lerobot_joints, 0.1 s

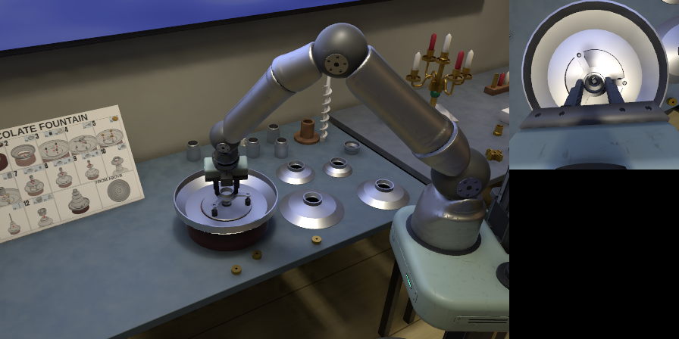R joints 1 42 -19 101 -11 32 79, 556 -217 130, 3 -34 -94, -99 -10 0, 41. Torso joints 504. Base. Camera 476 828 874, 0 -84 -54, -100 -1 1
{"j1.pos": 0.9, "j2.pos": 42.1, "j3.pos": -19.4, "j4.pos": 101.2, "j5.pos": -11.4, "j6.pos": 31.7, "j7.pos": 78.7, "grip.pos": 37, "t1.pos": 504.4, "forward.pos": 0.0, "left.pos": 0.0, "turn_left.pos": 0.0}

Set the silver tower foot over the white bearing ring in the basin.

{"j1.pos": 0.9, "j2.pos": 43.3, "j3.pos": -19.4, "j4.pos": 101.3, "j5.pos": -11.3, "j6.pos": 30.5, "j7.pos": 79.1, "grip.pos": 25, "t1.pos": 504.4, "forward.pos": -0.1, "left.pos": 0.0, "turn_left.pos": 0.0}
